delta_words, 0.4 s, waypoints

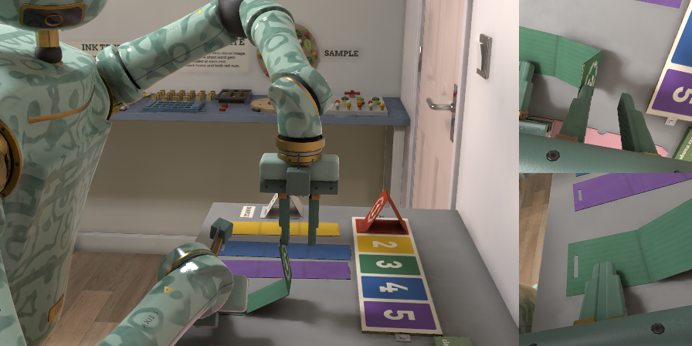R -66 491 961, 6 56 82, 100 1 -7, 0. L 58 390 976, 0 100 0, 99 -1 -11, 28. Base. Camera 1200, 0 29 96, 100 0 0

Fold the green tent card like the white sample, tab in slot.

R down 4 tipnear 1 open 1 L left 68 up 6 away 7 tipaway 0 open 60 B500500500
